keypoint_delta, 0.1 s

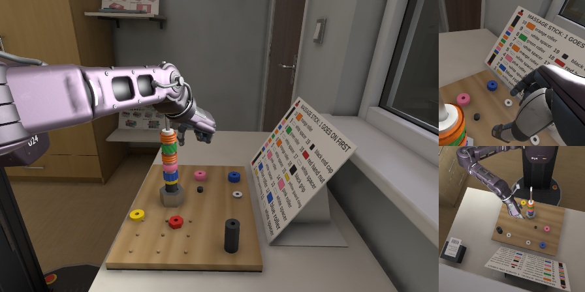R -54 245 574, -19 91 37, 89 1 45, 33, tips 12 8 104, 12 71 105, 5 36 62, -8 34 55, -18 33 49. Base. Camera 472, 1 41 91, 100 -2 0

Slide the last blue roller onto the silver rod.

R538538519499499508511499505t500500500i500500500m500500500r500500500l500500500 B500500500
